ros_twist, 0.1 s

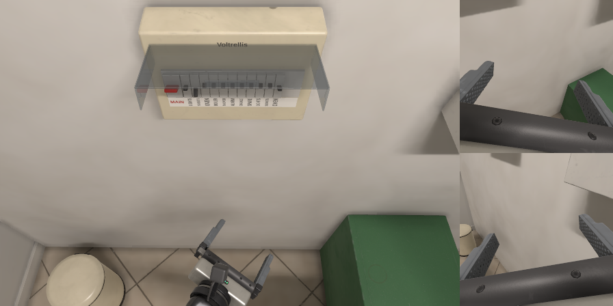R 393 -310 1228, 68 72 -15, 72 -61 33, 110. L 375 276 1225, 83 -43 -34, -52 -82 -23, 110. Camera 172 295 1902, 53 2 -85, 1 -100 -1

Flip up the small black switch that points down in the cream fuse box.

right_twist: {linear: {x: 0.000, y: 0.000, z: -0.001}, angular: {x: 0.00, y: 0.00, z: 0.00}}
right_gripper: {position: 0.110}
left_twist: {linear: {x: 0.000, y: 0.000, z: 0.000}, angular: {x: 0.00, y: 0.00, z: 0.00}}
left_gripper: {position: 0.070}
